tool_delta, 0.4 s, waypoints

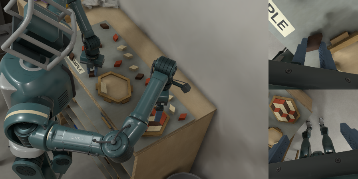R 179 1131 853, 0 100 0, -3 0 -100, 110. L -90 1485 1311, 0 100 2, 98 0 -22, 26. Base. Camera 1527, 6 77 63, 100 -8 0

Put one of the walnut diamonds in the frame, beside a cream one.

R500500500 L496516467500499492495 B500500500
